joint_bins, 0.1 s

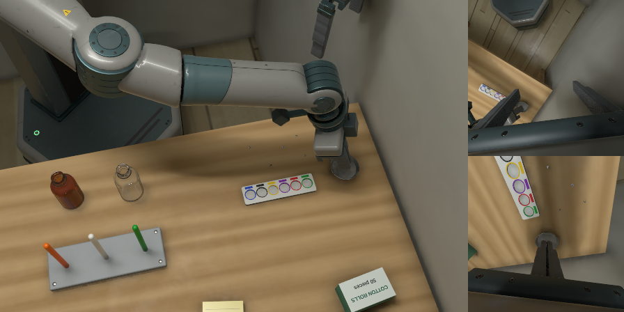R joints 79 2 -92 41 -101 60 -164, 848 12 37, 31 15 -94, -44 90 0, 2. L joints 74 20 -53 79 67 -116 48, 706 157 210, 0 0 -100, 0 100 0, 128. Torso joints 716. Camera 948 -514 1013, -26 37 -89, 80 60 1

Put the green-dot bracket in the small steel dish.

128 128 128 128 128 128 128 7 128 128 128 128 128 128 128 255 128
